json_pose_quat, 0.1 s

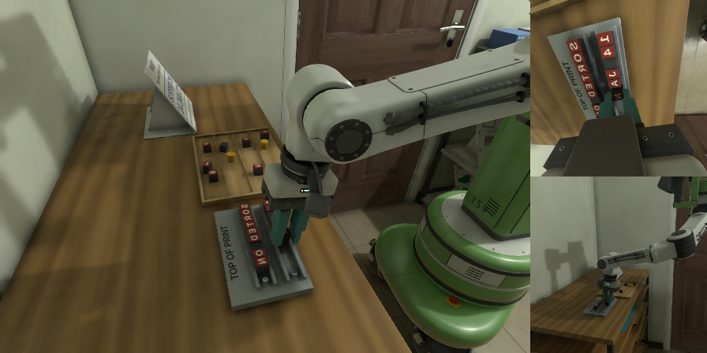R 766 299 46, 15 0 -99, -99 -8 -15, 19. Base. Camera 863 634 412, -15 -79 -59, -98 18 0
{"arm": {"position": [0.766, 0.299, 0.046], "rotation": [0.053, -0.731, 0.678, -0.054], "gripper": 0.019}, "base": [0.000, 0.000, 0.000]}

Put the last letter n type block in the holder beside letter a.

{"arm": {"position": [0.767, 0.297, 0.041], "rotation": [0.025, -0.733, 0.680, -0.023], "gripper": 0.013}}
